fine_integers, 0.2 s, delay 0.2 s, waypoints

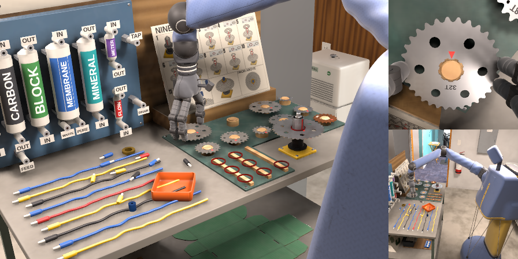R 893 -366 865, 0 0 -100, -26 96 0, 109, tips 0 -67 177, 15 65 178, -15 65 178. Camera -172 675 1521, 65 -64 -41, -72 -69 -5
89348,-36566,86478,4166,-31105,-41,10902,0,-6683,17660,1517,6464,17796,-1517,6473,17776

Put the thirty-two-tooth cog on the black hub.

89353,-36617,86204,4053,-31132,-23,9672,0,-5779,17657,1517,5990,17789,-1517,5951,17769
